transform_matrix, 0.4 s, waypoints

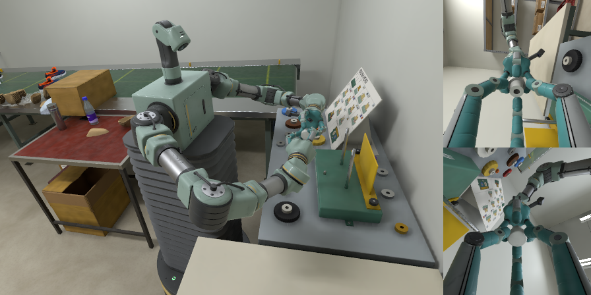R 499 51 230, 0 100 0, -43 0 91, 28, tips 0 -22 146, 19 11 145, -19 11 146. L 499 80 229, 0 -100 0, -58 0 -82, 34, tips 0 26 146, 22 -12 146, -22 -12 146. Base. Camera 590 -799 736, -38 75 -54, 92 39 -10
right matrix: -0.905 -0.425 0.000 0.499 0.000 0.001 1.000 0.051 -0.425 0.905 -0.001 0.230; gripper: 0.028; thumb: 0.000 -0.022 0.146; index: 0.019 0.011 0.145; middle: -0.019 0.011 0.146
left matrix: -0.817 -0.577 0.002 0.499 -0.003 0.001 -1.000 0.080 0.577 -0.817 -0.003 0.229; gripper: 0.034; thumb: 0.000 0.026 0.146; index: 0.022 -0.012 0.146; middle: -0.022 -0.012 0.146
base: 0.000 0.000 0.000

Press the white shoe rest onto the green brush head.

right matrix: -0.907 -0.421 0.001 0.498 0.005 -0.008 1.000 0.042 -0.421 0.907 0.009 0.230; gripper: 0.012; thumb: 0.000 -0.014 0.143; index: 0.010 0.006 0.141; middle: -0.011 0.006 0.142
left matrix: -0.817 -0.577 -0.002 0.499 -0.005 0.011 -1.000 0.091 0.577 -0.817 -0.012 0.229; gripper: 0.039; thumb: 0.000 0.028 0.146; index: 0.024 -0.014 0.146; middle: -0.024 -0.013 0.146
base: 0.001 0.000 0.001
